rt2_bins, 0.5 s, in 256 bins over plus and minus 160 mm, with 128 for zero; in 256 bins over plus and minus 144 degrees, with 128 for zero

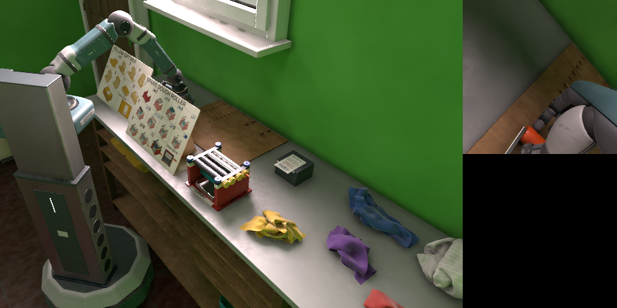R 477 -381 889, -26 13 -96, 77 -57 -29, 12, tips 15 28 124, 16 65 125, 6 44 74. Base. Camera -1137 -915 1890, 79 14 -59, 19 -98 2

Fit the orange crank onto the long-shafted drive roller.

0 128 128 128 128 128 128 255 129 144 123 131 113 122 128 128 125 128 128 128
